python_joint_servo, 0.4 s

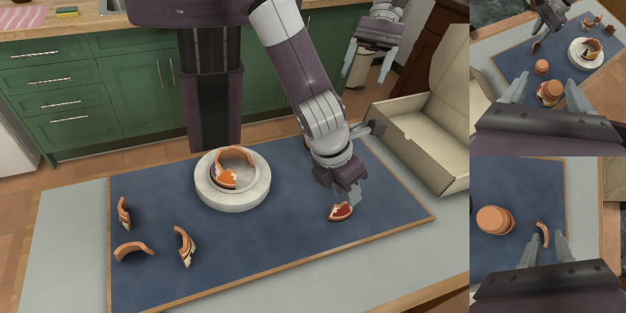R joints -33 84 4 48 40 28 73, 537 195 95, 13 44 -89, 94 22 25, 29. L joints 57 -16 94 81 -114 -52 -153, 320 299 234, 56 -45 -69, -62 -79 1, 70. Torso joints 918. Camera 824 -108 561, -68 15 -72, 20 98 1
right.servo_j([-0.568, 1.468, 0.073, 0.844, 0.704, 0.481, 1.270])
right.gripper.move(0.029)
left.servo_j([1.003, -0.274, 1.647, 1.406, -1.990, -0.900, -2.664])
left.gripper.move(0.070)
torso.move(0.918)

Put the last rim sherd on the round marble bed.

right.servo_j([-0.571, 1.548, 0.057, 0.774, 0.713, 0.478, 1.265])
